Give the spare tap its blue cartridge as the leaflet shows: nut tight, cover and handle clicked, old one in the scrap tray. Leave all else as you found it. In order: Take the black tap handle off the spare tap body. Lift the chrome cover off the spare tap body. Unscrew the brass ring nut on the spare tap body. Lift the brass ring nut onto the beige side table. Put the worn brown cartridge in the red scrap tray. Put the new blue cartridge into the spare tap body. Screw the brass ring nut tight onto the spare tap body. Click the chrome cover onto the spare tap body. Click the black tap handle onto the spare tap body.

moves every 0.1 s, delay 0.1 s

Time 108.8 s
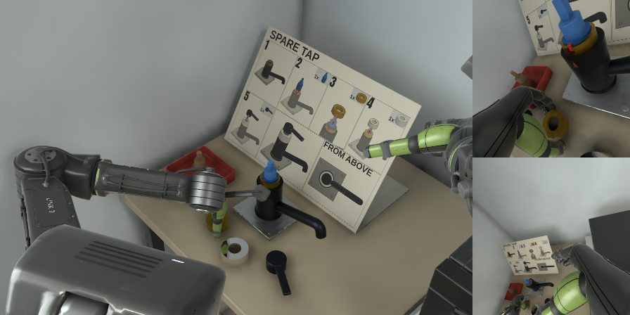C543 R552623390442555560579522556096t515488623i521606624m504606625r487607622l472604602e572652302 L487740462500600501504501400052t515487625i524420626m506421625r490460566l478461560e412684439

Lt500496500i500505500m500501500
Lt500500499i500501500
Lt500494499i500502499m500502499r500500499l501500499
Lt501489499i499505499m500506499r500500497l501500497
Lt501485498i499507499m500507498
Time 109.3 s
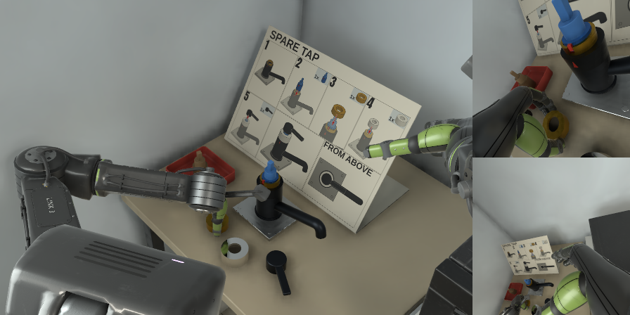C543 R552623390442555560579522556096t515488623i521606624m504606625r487607622l472604602e572652302 L487740462500600501504501400045t515485624i524424626m506424625r490460566l479461560e412684439

L500498498r500500497l501500497
Lt501485498i499508499m500508499r500500497l501500497
hold
Lr500500497l500500498
L500498499m500507498l500500498
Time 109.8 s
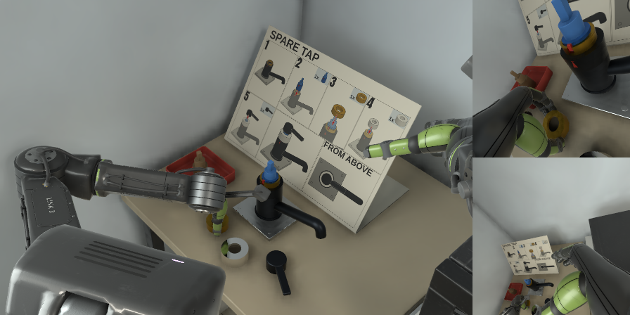C543 R552623390442555560579522556096t515488623i521606624m504606625r487607622l472604602e572652302 L487740462500600501504501400043t515483624i524425625m506426626r490460561l479461555e412684439

L500497499r500499497l500499498
L500493499
L500486499
L500482499r500499498l500499499
L499483498
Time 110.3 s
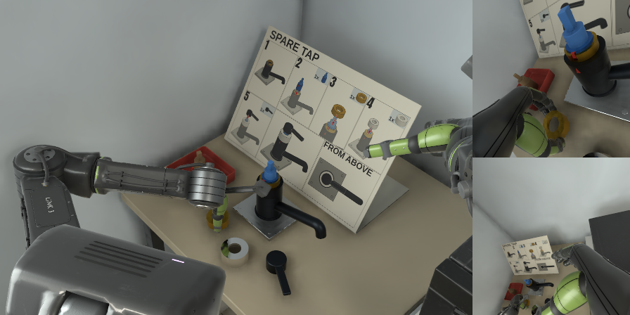C543 R552623390442555560579522556096t515488623i521606624m504606625r487607622l472604602e572652302 L487736462500600501504501400043t515483624i524425625m506426625r490459558l479460552e412684439

L499486499
L499491499r500499499l500499499
L500494499
hold
hold
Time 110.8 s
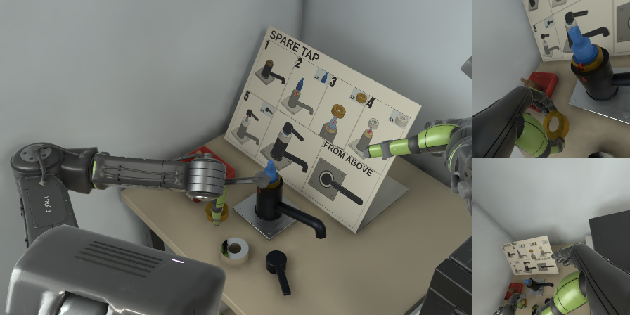C543 R552623390442555560579522556096t515488623i521606624m504606625r487607622l472604602e572652302 L487731462500600501504501400043t515483624i524425625m506426625r490458556l478458551e411683439

hold
L505485504500502500500
L511470509500504500500
L515460512500506501500e514499506
L518455513500508501500
L521453513501508501500
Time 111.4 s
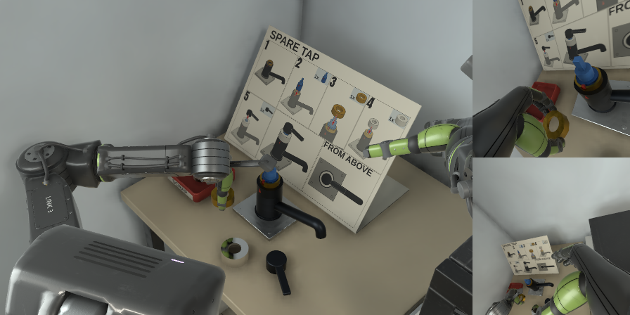C543 R552623390442555560579522556096t515488623i521606624m504606625r487607622l472604602e572652302 L491721466500600500499500400043t515483624i524425625m506426625r490458556l478458551e415683441

L524457511501508501500
L531463508501508500500
L535473504501508500500
L534488498501506500500
L530501495500504500500
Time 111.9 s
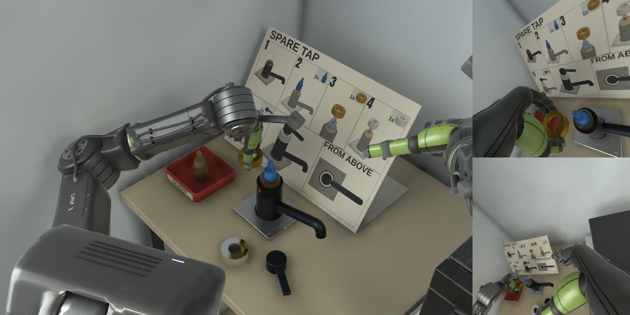C543 R552623390442555560579522556096t515488623i521606624m504606625r487607622l472604602e572652302 L505701472499600501484501401043t515483624i524425625m506426625r490458556l478458551e434684445

L517511496500503500500
L505516497
L499515498
L499510499
L500505499
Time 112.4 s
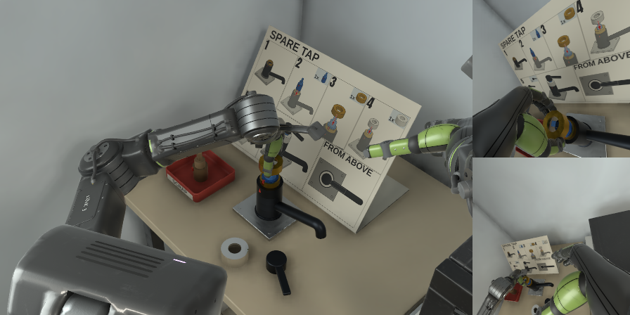C543 R552623390442555560579522556096t515488623i521606624m504606625r487607622l472604602e572652302 L515705470498600501478501402043t515483624i524425625m506426625r490458556l478458551e440687445

hold
hold
hold
L500501498501500500500
L500504498
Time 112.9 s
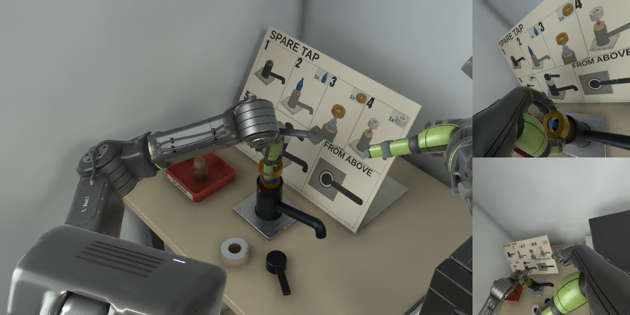C543 R552623390442555560579522556096t515488623i521606624m504606625r487607622l472604602e572652302 L515707471498600501478501402043t515483624i524425625m506426625r490458556l478458551e439688445

L499503499
hold
hold
hold
L500501499
L500504499
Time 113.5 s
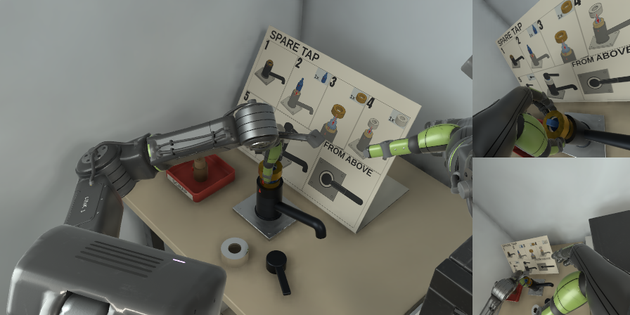C543 R552623390442555560579522556096t515488623i521606624m504606625r487607622l472604602e572652302 L515709471498600502478502402043t515483624i524425625m506426625r490458556l478458551e439688445

L500505499e498499500
L499505498501500501500
L499505498
L500506499
L500504499
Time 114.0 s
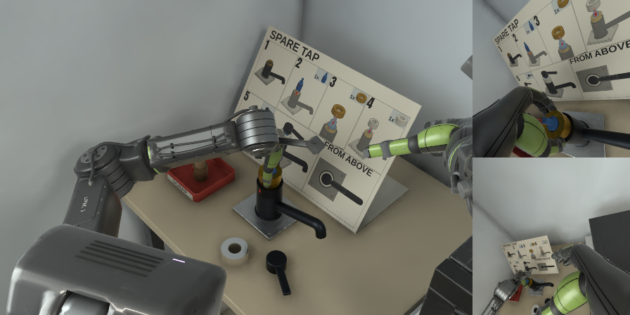C543 R552623390442555560579522557096t515488623i521606624m504606625r487607622l472604602e572652302 L515712471497600503478502402043t515483624i524425625m506426625r490458556l478458551e438689445

hold
hold
L500499499500513500500
L500499499500527500500
L500499498500538500500
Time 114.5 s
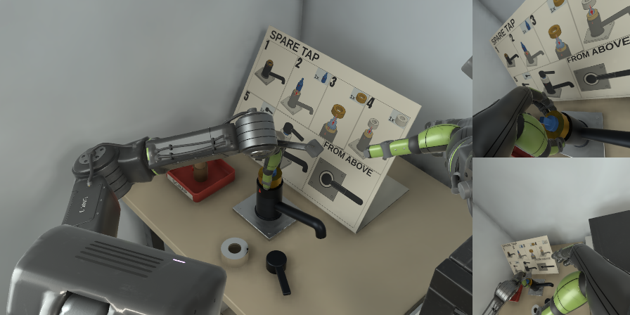C543 R552623390442555560579522556096t515488623i521606624m504606625r487607622l472604602e572652302 L515714471497600503471502404043t515484625i524426625m506426625r490458556l478458551e435689445

L500500498500546500500
L500499498499549500500
L500499498499549499500
L501500498500548499500t500485498m500508498r499499500
L501499498500546499500
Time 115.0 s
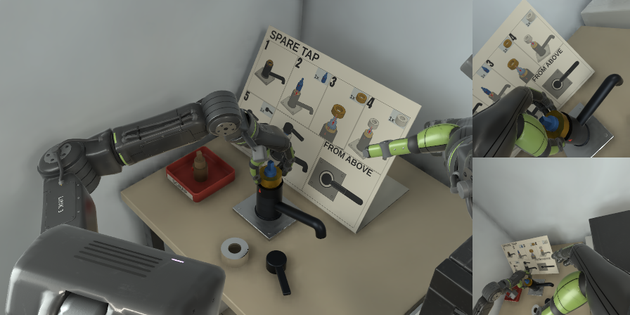C543 R552623390442555560579522556096t515488623i521606624m504606625r487607622l472604602e572652302 L515714471500600503409501458043t515483625i524425625m506426625r490458556l478458551e422685443

L501499498500543499500
L500499498500538500500
L500499498500525500500
L500499498500510500500
hold
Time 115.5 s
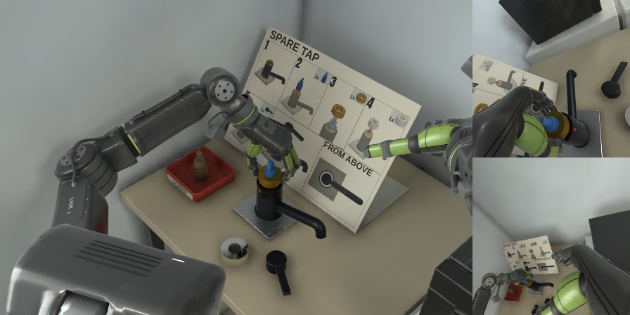C543 R552623390442555560579523556096t515488623i521606624m504606625r487607622l472604602e572652302 L516714470503600503404502528043t515484625i524426625m506427625r490457556l478458551e430688444

hold
L502499498499500501500t500486498i500506499m500506498
L504498498498500502500t500494499i500503499m500503499
L509498501t500501500i500499500m500499500
L515498504t500501500i500496500m500496500e517499502
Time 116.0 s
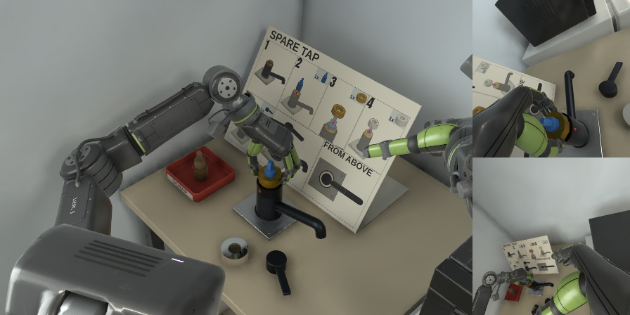C543 R552623390442555560579522557096t515488623i521606624m504606625r487607622l472604602e572652302 L516714470501600501405501530044t515485625i524427625m506427625r490457556l478458551e432688444

L521499503t499501500i500494501m500493501e523499503
L525499500t500502499i500488500m500488500r500501502l500501501e525500502
L525499495t501497500m500490500r500502506l501502505
L522498490t505493501r500501504l500501504
L515498483t510492501r501503504l501502504
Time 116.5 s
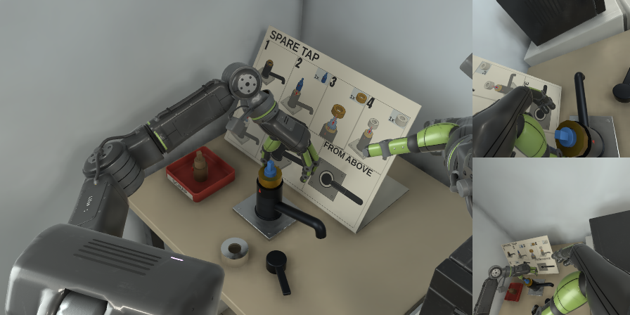C543 R552623390442555560579522557096t515488623i521606624m504606625r487607622l472604602e572652302 L524714473500600501405500530067t509500624i524417626m506418625r490458557l478459551e443688445

L507498478t513492501r501502504l501502503
L496499478t516495501l501501503
L488499482t516502501r500500502
L482500490t510507500r499499501l500500501
L480501497t505508500r499499501l500500501
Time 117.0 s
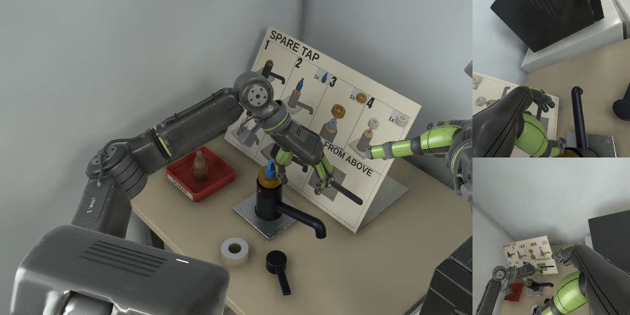C543 R552623389442555560579522556096t515488623i521606624m504606625r487607622l472604602e572652301 L529713463501600501405501531056t519485624i524414625m506414625r491461564l479461558e441689445

L481501505t500509500r500499501
L485500511t497510500r500500501l500499501
L491499516t495509500
L498499519t493507500
L507499517t491503500
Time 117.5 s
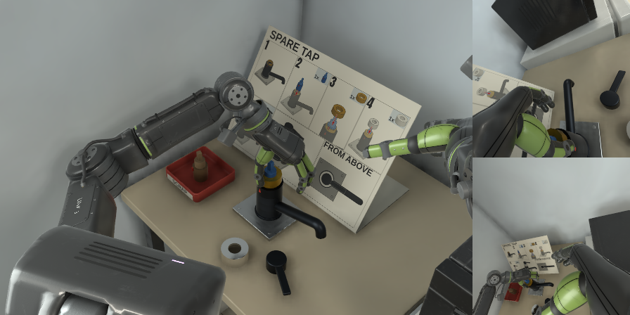C543 R552623390442555560579522557096t515488623i521606624m504606625r487607622l472604602e572652302 L521714465501600501405501530065t528494624i524414625m506414625r490460566l479461559e435689444

L514499513t489497501
L519498505t488492501
L523498496t487487501
L521498487t491483500
L514498480t501482501
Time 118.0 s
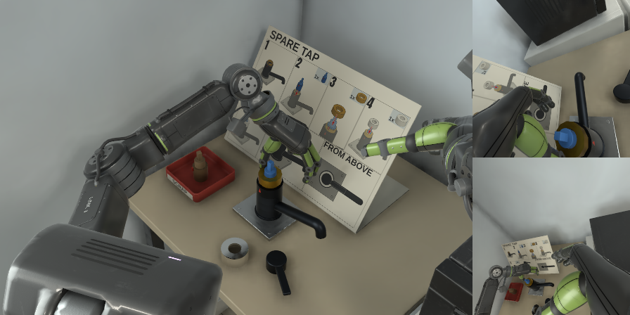C543 R551623391442555560579522557096t515488623i521606624m504606625r487607622l472604602e572652302 L526714472501600501404500530077t508506623i524414625m506414625r490460566l478461559e444689445

L502498478t508486501
L492498480t511493501
L485499486t512499501
L482500493t510505501
L480501501t507509501
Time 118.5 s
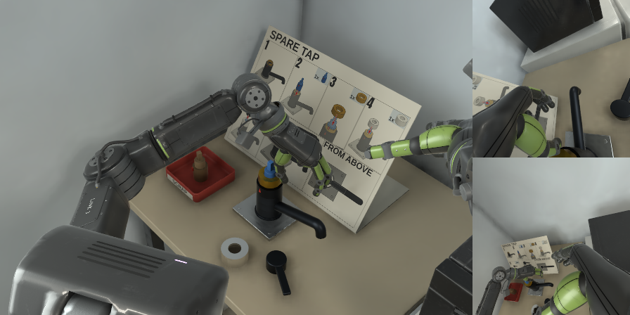C543 R552623389442555560579522556096t515488623i521606624m504606625r487607622l472604602e572652302 L528714463501600501405501531052t511481623i524414625m506414625r490460566l478461559e441690445

L481501508t504514501e485494500
L486501515t498517501
L493501520t492518500
L502500521t488515500
L510500518t486507500
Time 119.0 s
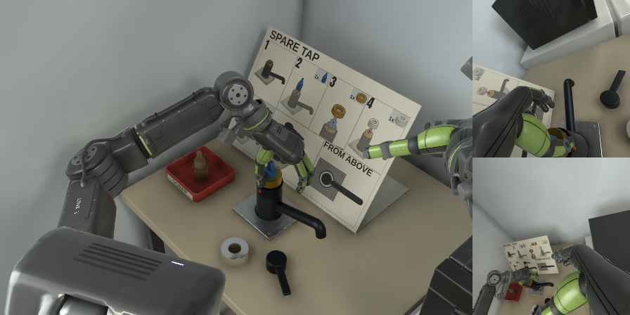C543 R552623389442555560579522557096t515488623i521606624m504606625r487607622l472604602e572652302 L520714466501600500404501529066t529495624i524414625m506414625r490460566l478461559e435688444

L517499509t488498500
L521498500t488492500
L520498491t493489500
L516497483t500488501
L507498479500500500500t507490501
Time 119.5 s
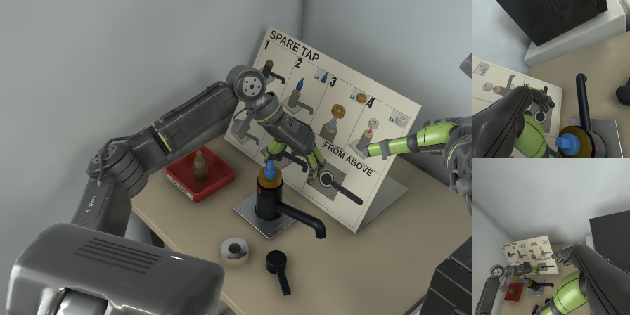C543 R552623391442555560579523556096t515488623i521606624m504606625r487607622l472604602e572652302 L528715472501600501405501530073t504501623i524414625m506414625r490460566l478461559e444689445

L497499479t512492502
L488499483t514497502
L483499487t515504502
L481500492t511510501
L480501496t507513500
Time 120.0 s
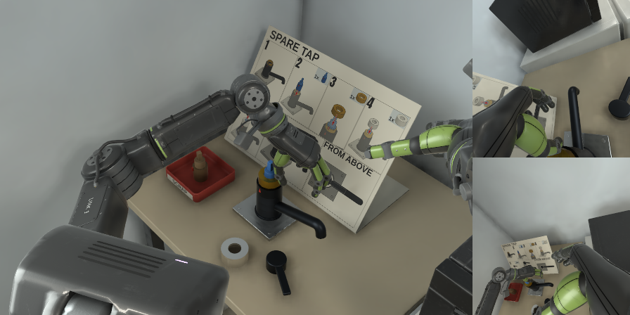C543 R552623389442555560579522556096t515488623i521606624m504606625r487607622l472604602e572652302 L527714462501600501405501531053t514481624i524414625m506414625r490460566l478461559e439689445

L479500502t502513500
L478499508t498506500
L483499517t495500500
L489498525500498500500t495494500i500504500m500504500
L495498518500486500500
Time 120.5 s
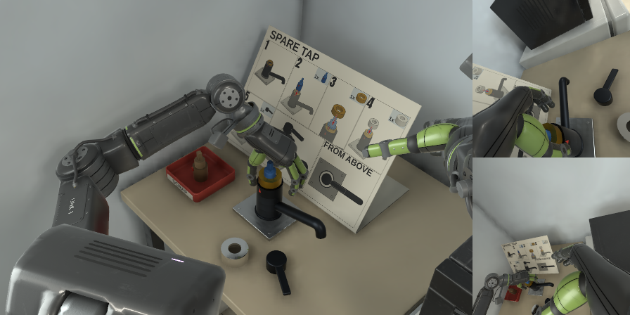C543 R552623390442555560579522557096t515488623i521606624m504606625r487607622l472604602e572652302 L517715464501600501405501530067t520496625i524414625m506414625r490460566l478461560e430688444

L498498505501472500500t499499500i500501500m500501500
L498499499501462501500t500494500i500503500m500502500r500500499l501500499
L499499497500456500500t499500500i500501500m500500501r500499500l501500500
L501498498500454499500t500495500i500503500m500503500r500500499
L501499498500454500500t500501500i500499500m500501500r500500501
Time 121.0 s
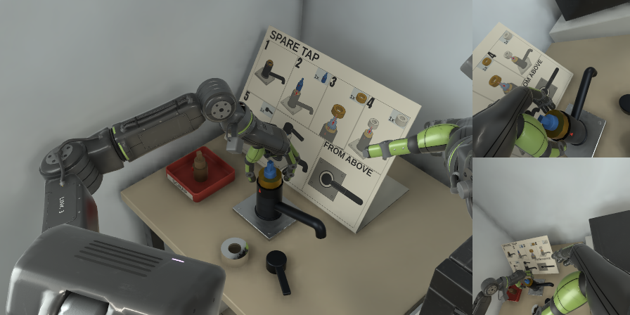C543 R552623390442555560579522557096t515488623i521606624m504606625r487607622l472604602e572652302 L515715471500600501401500484056t515489625i524418625m506417625r490460566l479461559e422686443

L500499499500452500500i500499500m500500499
L500499499501448500500m500499500
L500498499501447500500
L501498498500453500500
L500498498500463500500
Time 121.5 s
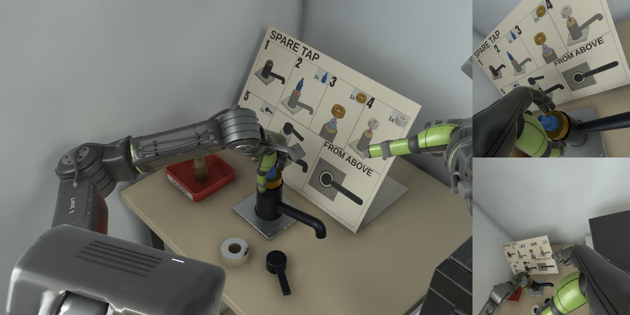C543 R552623390442555560579523556096t515488623i521606624m504606625r487607622l472604602e572652302 L515715470500600500454501411056t515489625i524418625m506418625r490460566l479461560e432689444

L499498498500480501500
hold
hold
hold
L501499499500500500500t500495500i500505500m500505500
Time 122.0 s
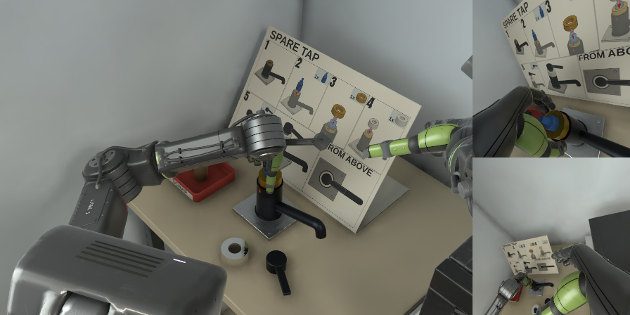C543 R552623390442555560579522556096t515488623i521606624m504606625r487607622l472604602e572652302 L515714470500600500496501400056t515489625i524418625m506418625r490460566l479461560e441691444

L501500499
Lt500495500i500505500m500505500
Lt500496500i500505500m500505500
Lt500496500i500505500m500505500
L499498498500502500500t499500500i499500500m500501500
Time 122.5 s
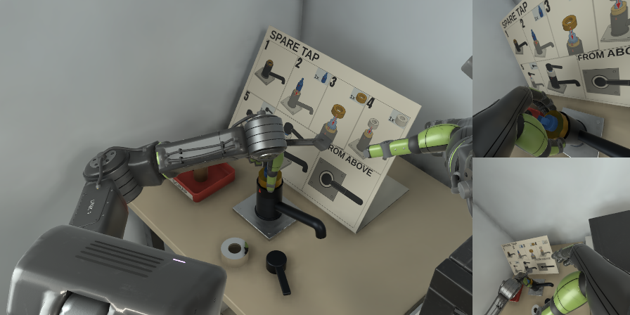C543 R552623390442555560579522556096t515488623i521606624m504606625r487607622l472604602e572652302 L515715471500600500496500400046t515484625i524424625m506423626r490460566l479461560e441691444

L500498498500513500500t500493499i499503500m500503499r500500499l500500499
L500499498500525500500t500485497i499506499m500506498r500500497l500500497e476492500
L499499498500536500500t501481496i500510498m500509497
L499499499500545500500r500500497l501500497
L499499499500549500500t500482496i499511498m500511497r500500497
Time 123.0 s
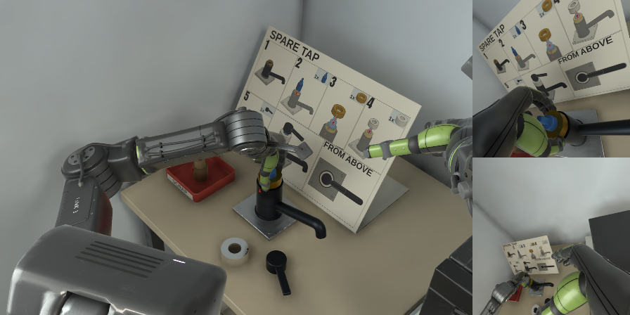C543 R552623390442555560579522556096t515488623i521606624m504606625r487607622l472604602e572652302 L515715470500600500454500411043t516482624i524424625m506424625r490460564l479461557e432689444

L499498499500549500500r500500497l501500498
L500498499500548499500r500500497l500500498
L500498499500546499500
L499498499500547500500t500481497r500499497l500500498
L500498499500548500500
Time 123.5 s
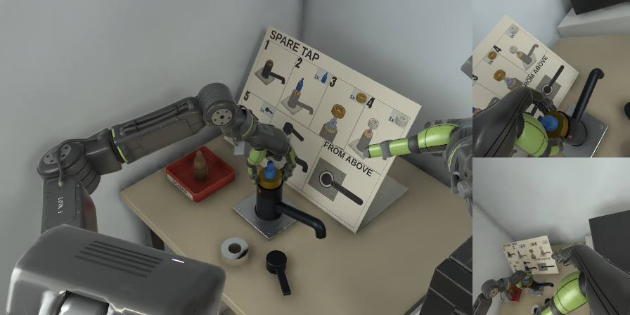C543 R552623390442555560579522556096t515488623i521606624m504606625r487607622l472604602e572652302 L515715470500600501402500482043t517482624i523425625m506425625r490460560l479460554e422686443

L500498499500550500500t497481497m500509498r500499498l500499498
L500498498500549500500
L500499499500544499500t492481496r499499499
L500499500500537499500t489482496l500499499
L500499501501522500500t486482496i500508499r500499499
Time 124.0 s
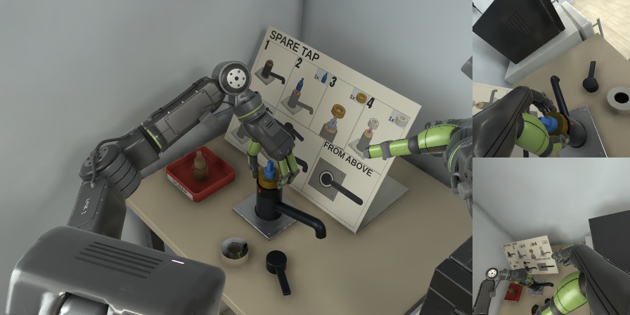C543 R552623390442555560579522556096t515488623i521606624m504606625r487607622l472604602e572652302 L515715470501600500422501563040t525481624i523426625m505426625r490459557l478459552e440689445

L502499502501508500500t484483496m501510498r500499499l500499499
hold
hold
Lt493486497i499506499m500508498r500499500
L501500500501500501500t496494499i500502500m500503499
Lt500501500i500499500m500499500r500501500
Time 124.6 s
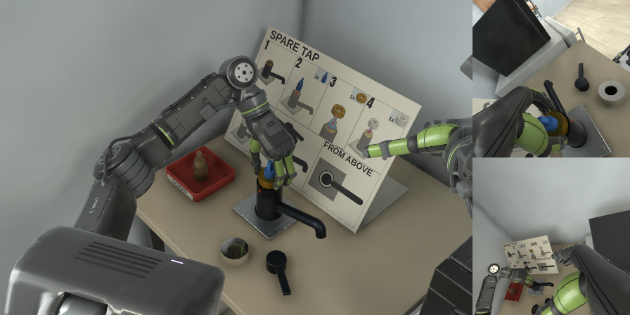C543 R552623390442555560579522557096t515488623i521606624m504606625r487607622l472604602e572652302 L515715470502600500431501572041t520482625i524426625m506425626r490458556l478458551e447688445

L501498500t500503500i500497500m500497500r500501500
L500488500501496500500t500504500i500495500m500495500
L500477499501491500500t497512500i500486500m500487500r500501502l500500503
L499473498501484500500t495512500i500488500m500489500r500501506l500501503e486489502
L497475496500477501500t495507500i499493500r500501505l501502506e478491501
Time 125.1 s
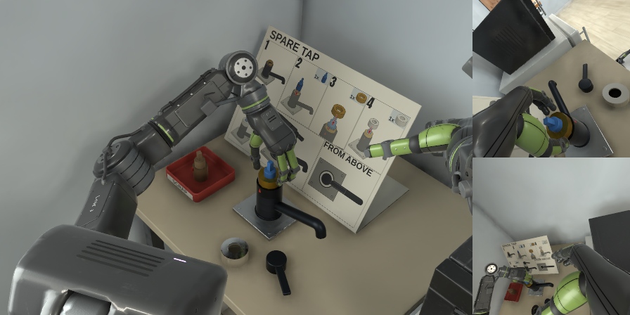C543 R552623390442555560579523556096t515488623i521606624m504606625r487607622l472604602e572652302 L515712471501600500428501570050t521487625i524422625m506421626r490458556l478458551e446687445

L490478490496472503500l500501503
L483484484491470504500t499499500r500500502
L477495479486471504500r500500502l500500502
L474506475482472503500t499499500r500500502
L475518476480473502500r500500502
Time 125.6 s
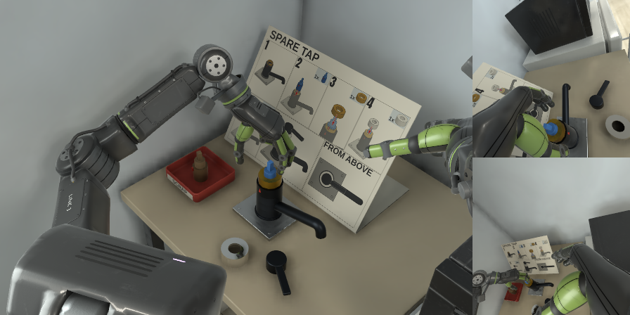C543 R552623390442555560579522557096t515488623i521606624m504606625r487607622l472604602e572652302 L508701464498599487403500523069t516495625i524412626m506411626r490459563l478460556e428684444

L478527479479473500500r500500502l501500501
L480534482479473497500r500500502
L482537484481474496500l500500501
L484535486483476495500l500501501
L486531488486480494500e481479485
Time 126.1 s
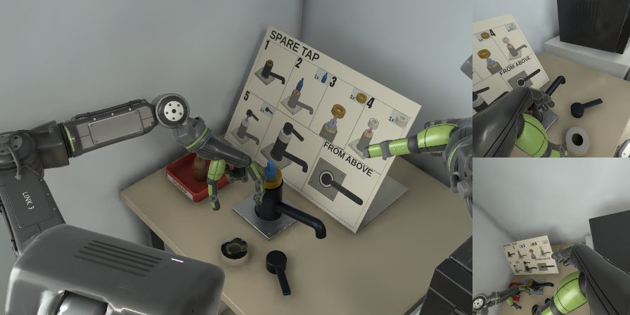C543 R552623390442555560579522557096t515488623i521606624m504606625r487607622l472604602e572652302 L498715453511589455403501477068t515495625i524412626m506411626r490460565l479460558e401671434

L488524492490484495500e487489489
L491516494494489496500
L495509495496493498500
L497504497498496499500
L499501498
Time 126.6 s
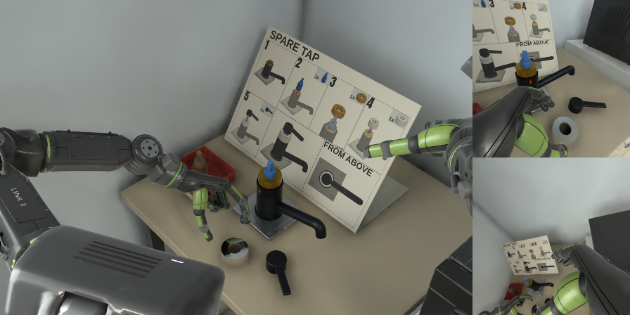C543 R552623390442555560579522556096t515488623i521606624m504606625r487607622l472604602e572652302 L493728448534576445415501448068t515495625i523412626m506411626r490460566l479461559e394664429

hold
hold
hold
L502505495
L505512492
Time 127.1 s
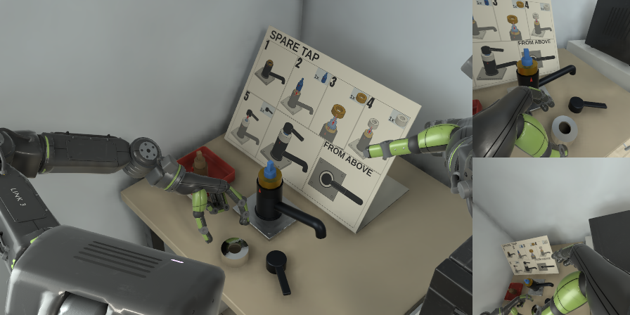C543 R552623390442555560579522556096t515488623i521606624m504606625r487607622l472604602e572652302 L492729447536575445416501446068t515495625i524412626m506411626r490460566l479461559e394664429

L506514490
L506514490
L505513491
L504511492
L502506495
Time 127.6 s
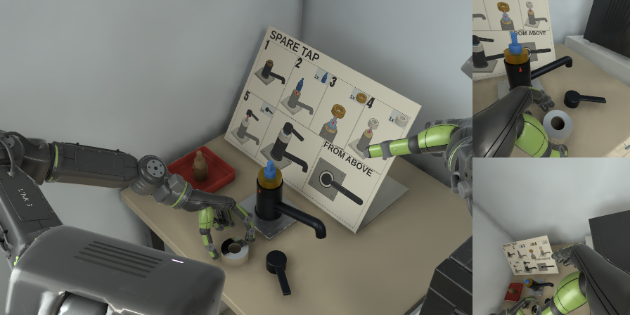C543 R552623390442555560579522556096t515488623i521606624m504606625r487607622l472604602e572652302 L495737443536575445416500446068t515495625i523412626m506411626r490460566l479461559e396667431

L501502497t500498500i500504500m500505500
L501500497
L501501497t500498500i500504500m500505500
Lt500497500i500504500m500505500
Li500504500m500505500
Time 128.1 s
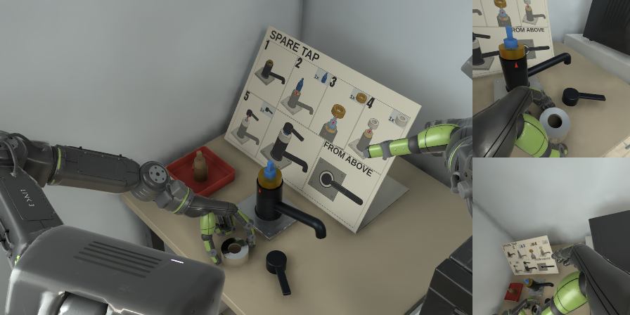C543 R552623390442555560579522556096t515488623i521606624m504606625r487607622l472604602e572652302 L496739442536575445416501446062t515493625i523416626m506416625r490460566l479461559e397668431

Li500505500m500505500
Lt500497500i500505500m500505500
Li500505500m500505500
Lt500497500i500505500m500506500
Lt500500499i500501500m500501500
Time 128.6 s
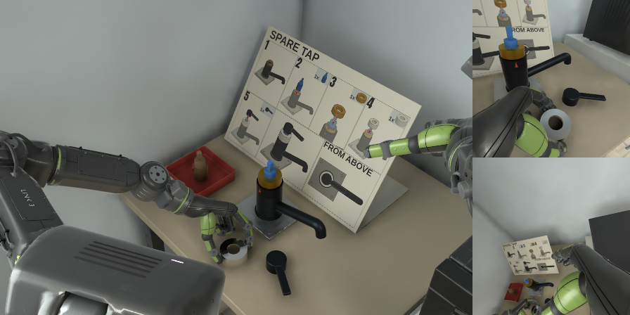C543 R552623390442555560579522556096t515488623i521606624m504606625r487607622l472604602e572652302 L496739442536575445416501446053t515490625i523423626m506423626r490460566l479461559e397668431

Lt500494499i500502499m500502499r500500499
Lt501487499i500504499m500504498r500500497l501500497
L500498499t501485499i499506499m500506498
L500497499r500500497
L500491499t501485498i499509499m500509498r500500497l501500497
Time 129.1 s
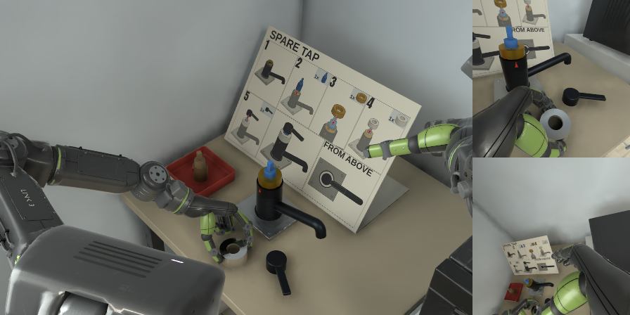C543 R552623390442555560579522556096t515488623i521606624m504606625r487607622l472604602e572652302 L496739442536575445416500446051t515489624i524424625m506423625r490460563l479461557e397668431

L500485498
L500482498t501485499r500500497
L500483499r500500497l500500498
L500487499
L500491499
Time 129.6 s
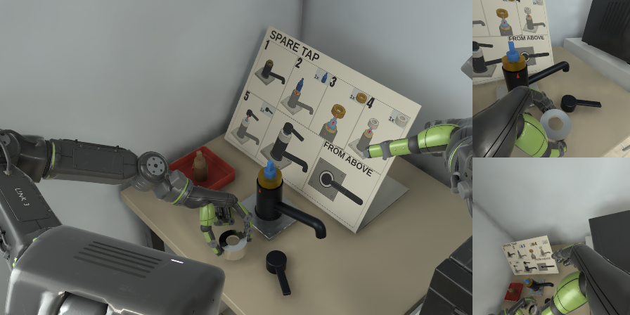C543 R552623390442555560579522557096t515488623i521606624m504606625r487607622l472604602e572652302 L496732442536575445416501446050t515490624i523425625m506425625r491460559l479461553e395665430

Lt501483498r499499498l500499499
hold
L500498499
Lt501484499r500498499l500499499
hold
L502490503500496500500
L505477508500490500500
